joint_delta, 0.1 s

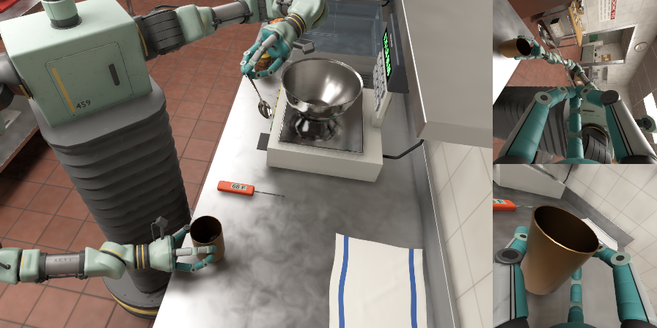R joints 50 31 -93 94 -119 -11 -93, 480 77 79, 34 93 -17, 94 -34 1, 74, tips 0 -81 147, 22 16 148, -21 16 148. L joints 123 103 -103 119 -48 81 -63, 313 313 439, 23 -93 -28, 40 -17 90, 0, tips 0 9 146, 4 -4 145, -6 -3 146. Torso joints 497. Camera 896 -75 912, -55 36 -76, 55 84 0

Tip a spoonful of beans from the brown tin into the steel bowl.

R506498573551466606415485t500516505i495488496m505488497 L500501500500500500499516t500481488i478513483m522513482
